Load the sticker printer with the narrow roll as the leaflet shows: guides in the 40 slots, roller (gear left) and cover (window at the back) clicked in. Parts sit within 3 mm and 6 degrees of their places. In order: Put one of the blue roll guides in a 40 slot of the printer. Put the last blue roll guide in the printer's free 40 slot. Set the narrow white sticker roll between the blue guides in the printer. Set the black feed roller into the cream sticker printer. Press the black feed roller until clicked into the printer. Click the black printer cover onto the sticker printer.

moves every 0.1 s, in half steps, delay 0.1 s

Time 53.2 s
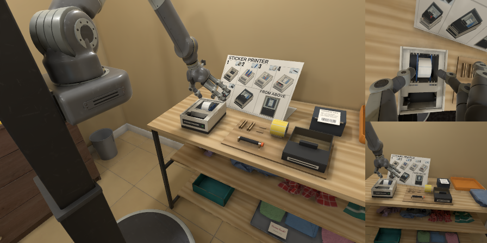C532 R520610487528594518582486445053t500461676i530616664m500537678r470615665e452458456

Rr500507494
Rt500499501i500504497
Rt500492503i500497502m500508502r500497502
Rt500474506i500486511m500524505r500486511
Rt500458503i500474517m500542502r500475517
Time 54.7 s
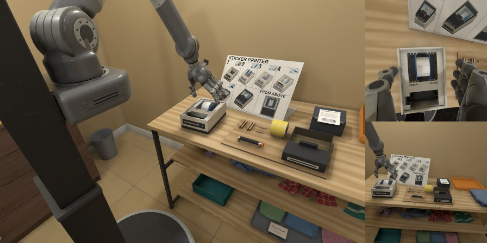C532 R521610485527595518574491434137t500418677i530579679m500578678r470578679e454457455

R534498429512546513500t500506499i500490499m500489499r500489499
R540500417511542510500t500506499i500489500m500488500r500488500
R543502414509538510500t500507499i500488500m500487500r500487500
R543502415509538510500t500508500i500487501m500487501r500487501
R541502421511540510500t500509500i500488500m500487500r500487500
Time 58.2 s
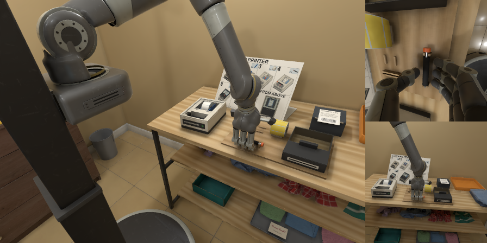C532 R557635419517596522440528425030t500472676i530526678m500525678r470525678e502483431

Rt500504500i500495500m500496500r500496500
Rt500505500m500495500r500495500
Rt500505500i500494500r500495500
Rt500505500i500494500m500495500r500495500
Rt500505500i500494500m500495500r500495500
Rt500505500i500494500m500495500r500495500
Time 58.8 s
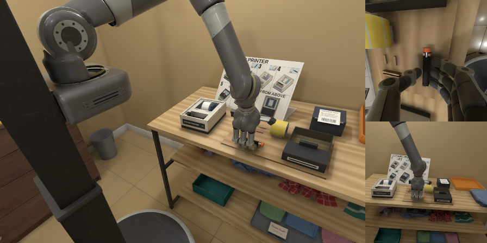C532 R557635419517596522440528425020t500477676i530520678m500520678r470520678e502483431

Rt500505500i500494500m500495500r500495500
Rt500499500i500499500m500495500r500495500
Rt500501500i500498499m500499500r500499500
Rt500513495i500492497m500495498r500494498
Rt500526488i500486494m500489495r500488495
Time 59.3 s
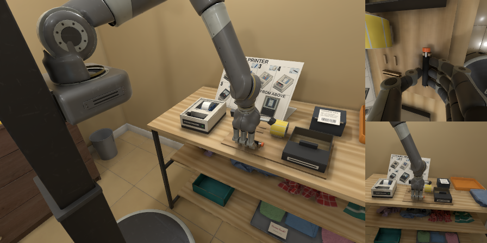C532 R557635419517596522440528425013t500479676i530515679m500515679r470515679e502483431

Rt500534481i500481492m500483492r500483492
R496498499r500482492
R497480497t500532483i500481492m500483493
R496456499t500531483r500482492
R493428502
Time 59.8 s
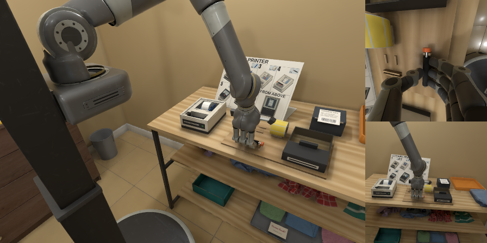C532 R557633419517596522440528425009t500483675i530514678m500515678r470515678e502482431

R489412507
R480418514498490499500
R471438522495476496500
R471460522493456491500
R473478522489440488500
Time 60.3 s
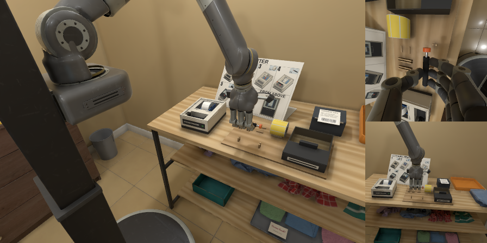C532 R553613423517596522447528419009t500483675i530514678m500515678r470515678e491463431

R473490522488436487500
R470494523489436488500
R465498526489436488500
R462500529490436486500
R459502532490434486500
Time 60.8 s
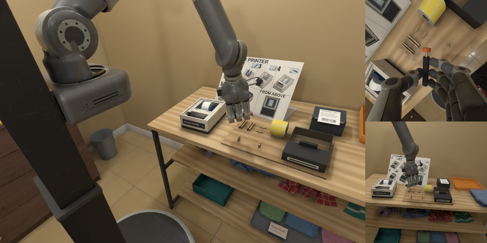C532 R546609430516596521506521402009t500483675i530514678m500515678r470515678e486457431

R457502531489434488500
R459502532489436488500
R460502530489436488500
R460502530489434488500e479502524
R459502532489434488500
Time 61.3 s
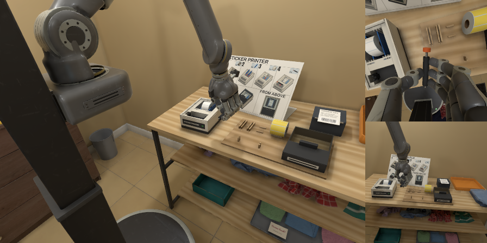C532 R535609439515597521564507424009t500483675i530514678m500515678r470515678e481453432

R459502532490436492500
R460502530488434498500
R462502529488434498500
R461502533490434499500
R461502531489434500500
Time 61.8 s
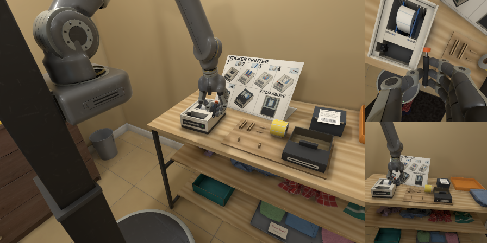C532 R525609448508598518597496477009t500483675i530514678m500515678r470515678e475451436

R461502533487434500500
R458504536488436498500
R455504537490434499500e460520547
R456506535490434499500e462524548
R461510533488434498500e465526545
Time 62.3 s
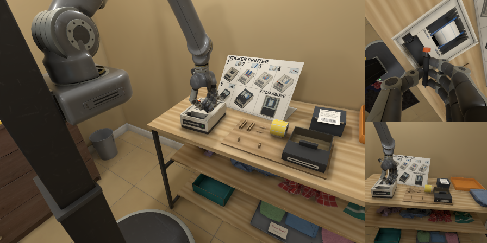C532 R514609458501600510591496540009t500483675i530514678m500515678r470515678e467451443

R467514527488436498500t500530484m500482492r500481491
R474518520490440499500
R483526513494464500500
R490532505
R494524500500498500500
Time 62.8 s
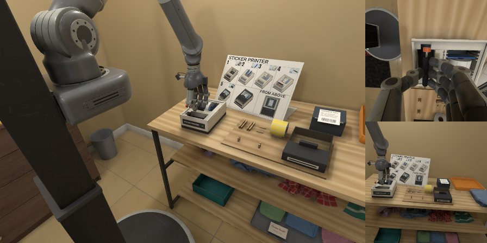C532 R506614465500600500558501582009t500483675i530514678m500515678r470515678e461456450

R498508499
hold
hold
hold
hold
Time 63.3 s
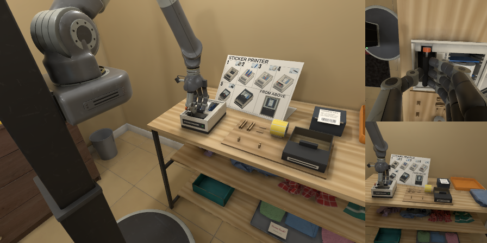C532 R505616466499600500557501582009t500483675i530514678m500515678r470515678e462458451

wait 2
R499504497
R499508497499500497500
R499510497
R498510499499500497500
R499510497
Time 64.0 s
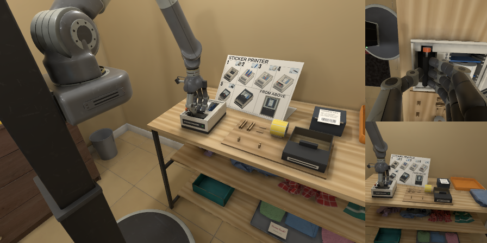C532 R505618466500600499557501582009t500483675i530514678m500515678r470515678e462459452

R499512497499498497500
R499512497
R497510497501500498500
R497510497
R499510497
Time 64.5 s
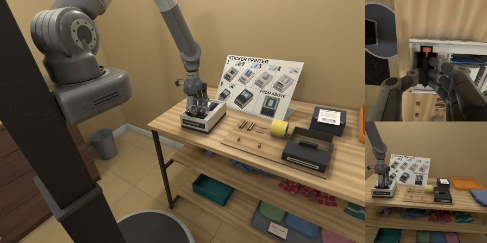C532 R506620466502600498556500583009t500483675i530514678m500515678r470515678e462461453

R498510499
R499510497
R499510497
hold
hold
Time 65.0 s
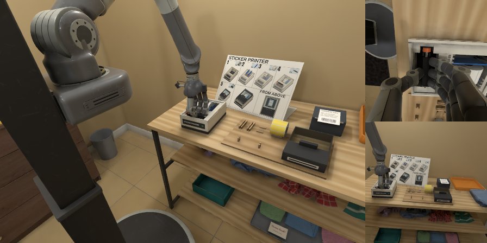C532 R506623466502600498556500583009t500483675i530514678m500515678r470515678e464462454

R499500497t500523489i500485494m500486494r500486494
Rt500508497i500495498m500495498r500495498
R499498497t500499500i500501500m500501500r500501500
R499494497t500498500i500502500m500502500r500502500
R497484497t500497500i500503500m500503500r500503500
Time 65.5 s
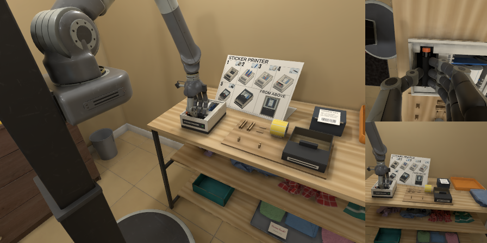C532 R506622466502600498556500583011t500481675i530515678m500515678r470516678e464462453

R497474497500502500500t500496500i500504500m500504500r500504500
R499470497504516499500t500491500i500510500m500509500r500509500
R499474496508534501500t500493500i500508500r500507500
R500484494510550501500e501496498
R499496496513562500500e506504500
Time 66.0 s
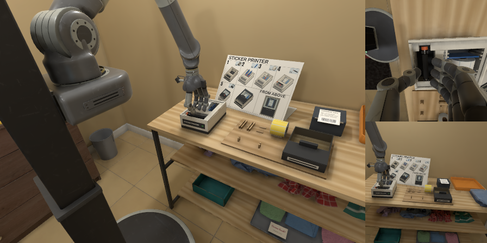C532 R505616465502600501567498574026t500474676i530523679m500523678r470524678e462456450

R497500497515566501500
R498502495515566501500
R498502495515566501500
R496502494515564501500e520502490
R494504494513558500500
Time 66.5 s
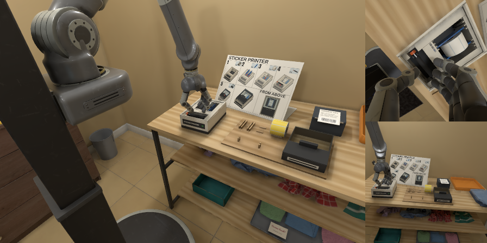C532 R506615465505599511597492521031t500472676i530525679m500526678r470525678e466453445

R494506494510552501500
R494504494512552502500e489514519
R495502496515556499500e466516537
R494502498513556498500
R497502497509548499500
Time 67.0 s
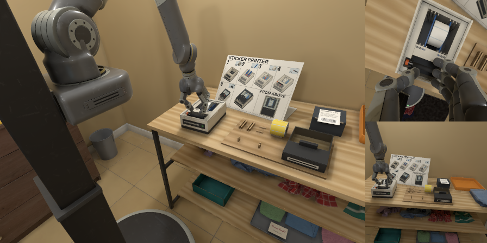C532 R506615465512598518594494467031t500472676i530525679m500526678r470525678e464453446

R499502496506532500500
R498502495503514499500
R496502499501504498500
hold
R497504497
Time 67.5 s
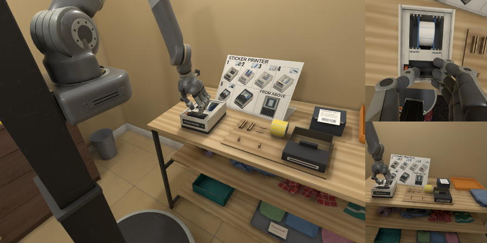C532 R506615465518597519582496444031t500472676i530525679m500526678r470525678e458454450

hold
Rt500499500i500513500m500501500r500513500
R497502497i500520503r500520503
Ri500520503r500520503
Ri500520501r500520501
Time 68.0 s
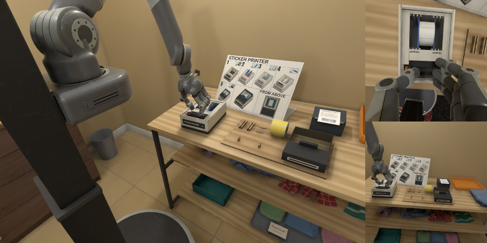C532 R506615465518597519583496444032t500472676i530535679m500526678r470535679e458454451

Ri500520500r500520500
Ri500521499r500521499
Ri500521498r500521498
Ri500521496r500521496
Ri500520495r500520495
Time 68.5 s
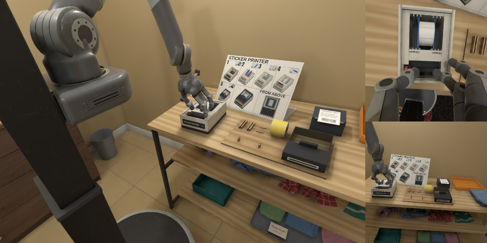C532 R506615465518597519583496444032t500471676i530565681m500527678r470565680e458454450

Ri500520494r500520494
Ri500520493r500520493
Ri500519492r500519493
Ri500515493r500515494
Ri500511495r500511495
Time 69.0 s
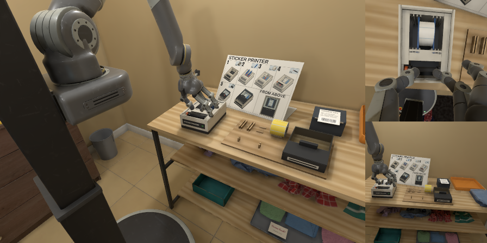C532 R506615465518597519583496444032t500471676i530595672m500527678r470595672e458454450

Ri500508497r500509496
R495504496i500506498r500507497
Ri500506498r500506498
Ri500506497r500506497
Ri500506497r500506497
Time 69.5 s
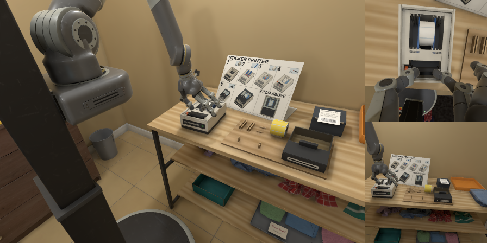C532 R505615465518597519583496444032t500471676i530610666m500527678r470610666e458454451

Ri500506496r500506496
Ri500506497r500506497
R497514497i500505497r500505497
R495528496i500505497r500505497
R495528496i500506495r500506495
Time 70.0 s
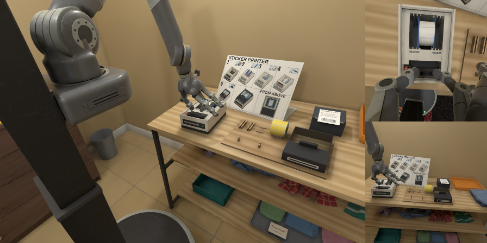C532 R505616465518597519583496444032t500471676i530619661m500527678r470619661e458455452

R496520499502500501500i500506495r500506495
R497514497502500501500
R498514495
R499518497t500499501
R499522497t500499502
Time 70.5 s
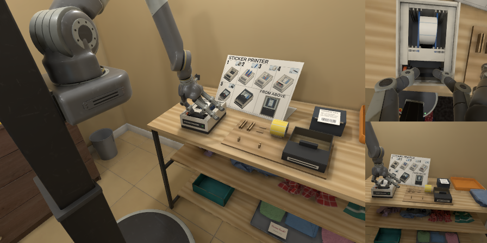C532 R505620464517596520583497444032t500472675i530626656m500527678r470626656e458460455

R501522498t500497503
Rt500496504
Rt500495505m500499501
Rt500493506m500498501
Rt500491505
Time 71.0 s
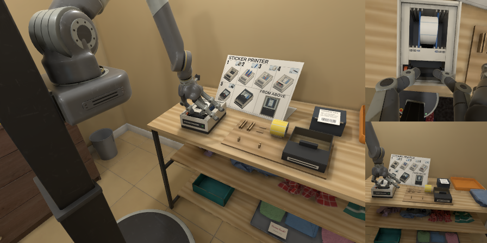C532 R505620465516596521583499444031t500473675i530626656m500527678r470626655e459460454

R503526497498500499500t500490504m500499500
R503526497501500504500t500489502m500500499
Rt500487500m500501499
Rt500488499m500503500
Rt500490498m500507501
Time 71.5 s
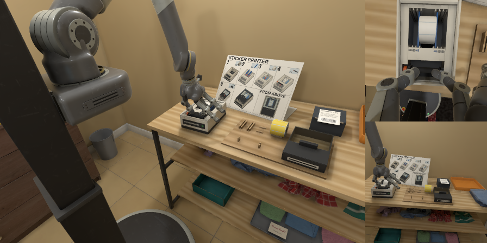C532 R505620464512596524583504444030t500471677i530626656m500523677r470626655e465459451

Rt500493498m500511503
Rt500496500m500513504
Rt500500502m500512504
R501502498500500500500t500505504m500511504
hold
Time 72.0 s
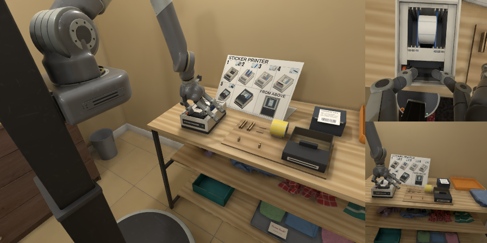C532 R505621464514597522583501444033t500468673i530626656m500524675r470626655e463460453

Rt500503501m500501502
Rt500503500m500498502
R499510497500500500500t500505499m500496502
Rt500506498m500496502
R496514499501500503500t500504498
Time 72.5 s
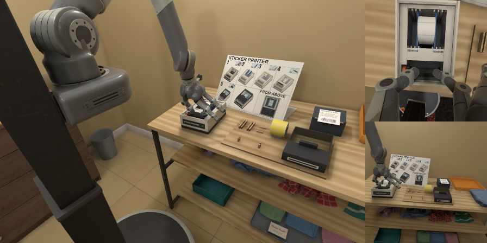C532 R506620464513597522582502443032t500471676i530626656m500526678r470626655e464459451

R496516501t500500499m500499501
Rt500497501m500502501
R493516502m500505501
Rm500508501
Rm500510502
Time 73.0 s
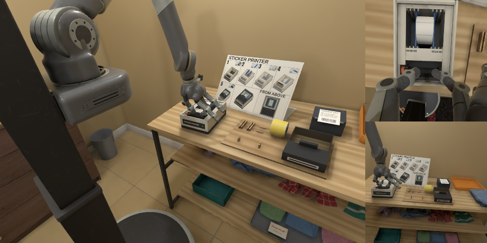C532 R507620464514597522582502443028t500473676i530626656m500524678r470626655e464459451

Rt500495501m500511502
R498502499500500500500t500493501m500511503
Rt500490502
Rt500495501m500507503
R499506497t500501500m500503503
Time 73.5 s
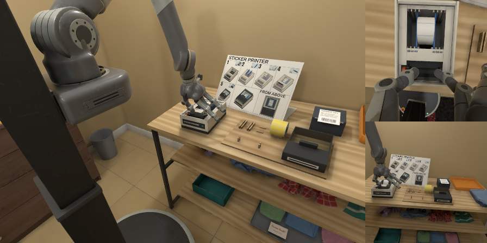C532 R506620464513597522582502443038t500469676i530626656m500530678r470626655e464459451

Rm500499503
Rt500504499m500496502
R498510499m500495501
R496514499m500494499
R494516500m500495497
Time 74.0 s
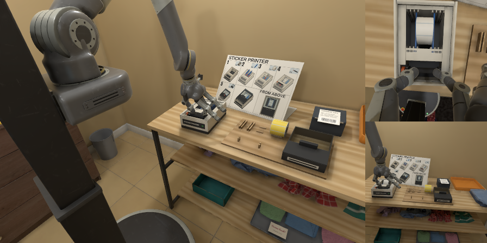C532 R507620463514597522582501443034t500470676i530626656m500527680r470626655e464459451

R493518502t500501500m500498497
Rm500499497
Rt500500501m500501498
R496514499t500498502m500503500
Rt500496503m500503502
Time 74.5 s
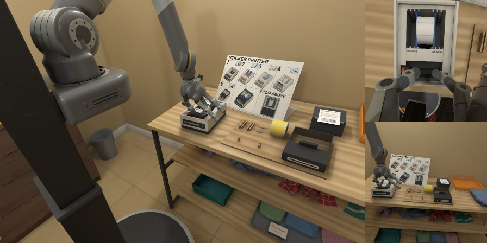C532 R506620464513596523582502443028t500473675i530626656m500524676r470626655e464459451

Rt500493504
R499516496502500505500t500491504m500501503
R502522494508500513500t500488504m500501503
R501524496509500512500t500487503m500500503
R496524501t500488501
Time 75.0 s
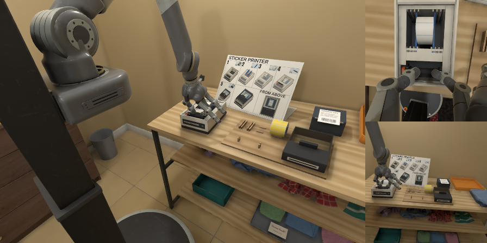C532 R507620463508596526582508443028t500471677i530626656m500522676r470626655e471459447

Rt500493499m500508504
Rt500498497m500513505
Rt500508498m500508503
Rm500510504
R490522503501498504500m500511504
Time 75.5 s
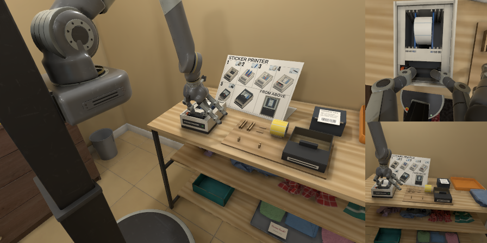C532 R508621463507596528581510443034t500463676i530626656m500521675r470626655e472459446

R491522501502498505500t500505500
R494526500504500506500t500506500m500509504
Rt500507500m500506504
R494526500t500508499m500503504
R494526500501500504500t500508498m500500503
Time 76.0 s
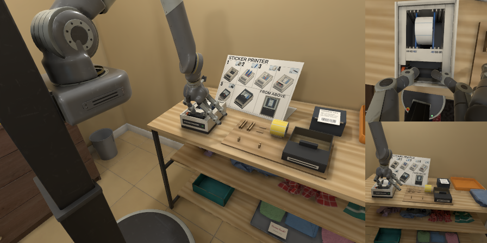C532 R507621463506596529582512443029t500471676i530626656m500523673r470626655e474460445

Rt500508497m500497503
Rm500494503
Rt500498500m500502504
R490510503t500498501m500503502
R493488502499498502500m500504500
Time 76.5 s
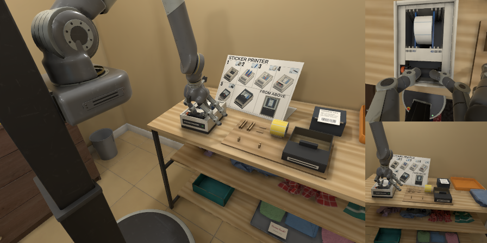C532 R508621463505596529581513443020t500475675i530626656m500518673r470626655e475460445

R512466491t500497501m500504500
R537446475501500498500t500490500i500491507m500513501r500491507
R558454457499502497500t500473500i500480515m500532504r500479515
R576476448499502497500t500458500i500474518m500535504r500474518
R583492445t500453500i500477515m500543503r500477515
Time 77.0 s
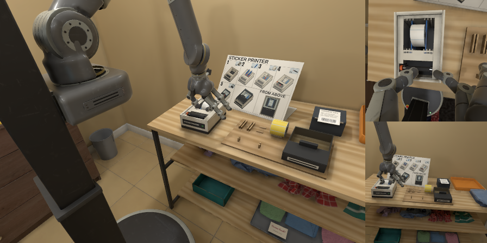C532 R515611459506596528581512443045t500465676i530618662m500533675r470618662e476451435

R586498442501502498500t500457499i500483509m500540501r500484509
R586500442499502496500t500469498i500489505m500532500r500489505
R586502443499502496500t500483499m500518499
R585504445499502496500t500493499m500507499
R586504442499502496500i500498501r500498501
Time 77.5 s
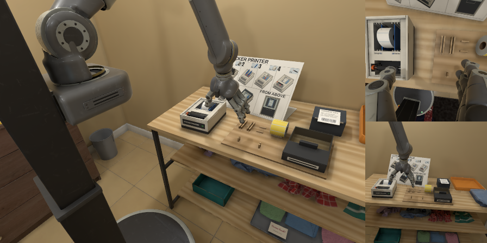C532 R539610444508596528581510442152t500409676i530592677m500588678r470592677e487455427

R584502443499502496500
R584502443499502496500
R585502445499502496500
R586502443499502496500
R586502443499502496500
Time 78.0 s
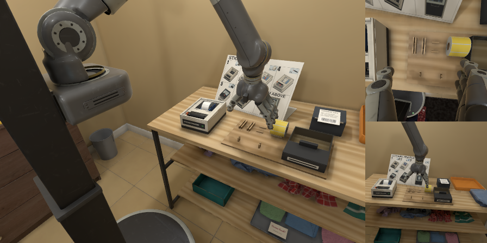C532 R563610428511596527580507441152t500407676i530591678m500590678r470591678e498463421

R586502443499502496500
R584502443499502496500
R584502443500502494500
R586506443
R585510445499502496500e537576479
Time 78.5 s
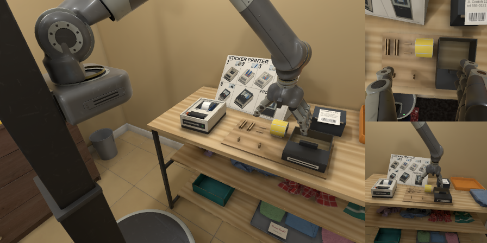C532 R588611413515595526580504440152t500407676i530590678m500590678r470591678e508474413

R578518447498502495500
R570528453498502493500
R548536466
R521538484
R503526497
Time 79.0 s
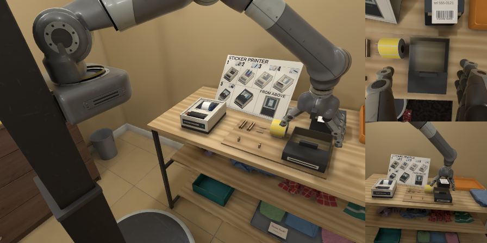C532 R607615400517595525579502439152t500407676i530590678m500590678r470591678e517492404

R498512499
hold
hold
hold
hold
